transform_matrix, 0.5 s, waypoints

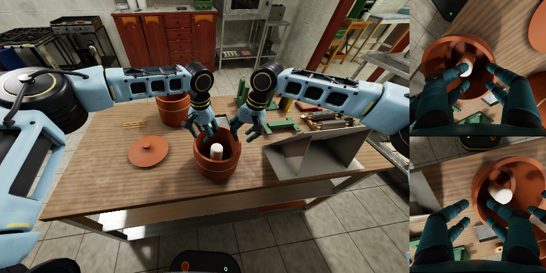R 508 -117 209, 0 10 -99, 1 99 10, 29, tips 19 -23 131, 19 23 131, -19 23 131, -19 -23 131. L 509 27 203, -1 -6 -100, 52 85 -5, 30, tips 19 23 131, 19 -23 131, -19 -23 131, -19 23 131. Base. Camera 134 4 611, 67 3 -75, 5 -100 0
right matrix: -1.000 0.010 -0.003 0.508 0.010 0.995 0.101 -0.117 0.004 0.101 -0.995 0.209; gripper: 0.029; thumb: 0.019 -0.023 0.131; index: 0.019 0.023 0.131; middle: -0.019 0.023 0.131; ring: -0.019 -0.023 0.131
left matrix: -0.852 0.524 -0.005 0.509 0.523 0.850 -0.057 0.027 -0.026 -0.051 -0.998 0.203; gripper: 0.030; thumb: 0.019 0.023 0.131; index: 0.019 -0.023 0.131; middle: -0.019 -0.023 0.131; ring: -0.019 0.023 0.131
base: 0.000 0.000 0.000

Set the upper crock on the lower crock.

right matrix: -1.000 0.011 0.001 0.508 0.011 0.994 0.105 -0.117 0.000 0.105 -0.994 0.208; gripper: 0.030
left matrix: -0.999 0.033 -0.008 0.508 0.033 0.995 -0.095 0.060 0.004 -0.096 -0.995 0.211; ring: -0.019 0.024 0.131
